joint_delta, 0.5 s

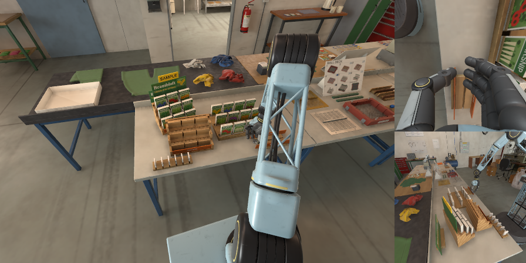R joints 29 50 -7 101 18 27 -44, 640 -384 109, 9 0 -100, 99 -9 9, 15, tips 0 -20 176, 30 19 178, 0 18 178, -30 19 178. Torso joints 630. Base. Camera 17 180 982, 66 -19 -73, -28 -96 0

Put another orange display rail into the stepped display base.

R593553508397479549443501t500500500i500500500m500500500r500500500 B500500500
